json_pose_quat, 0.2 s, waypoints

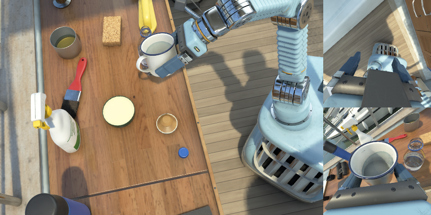R 401 -543 219, 64 -52 -56, -75 -57 -34, 83. L 424 202 87, 0 0 -100, 0 -100 0, 94. Camera 734 -276 919, -29 -25 -92, -56 83 -5
{"right": {"position": [0.401, -0.543, 0.219], "rotation": [0.061, 0.754, -0.462, 0.463], "gripper": 0.083}, "left": {"position": [0.424, 0.202, 0.087], "rotation": [0.000, -1.000, 0.000, 0.001], "gripper": 0.094}}

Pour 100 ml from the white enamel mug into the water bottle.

{"right": {"position": [0.386, -0.555, 0.223], "rotation": [0.035, 0.749, -0.474, 0.461], "gripper": 0.073}, "left": {"rotation": [0.000, -1.000, 0.000, 0.000]}}
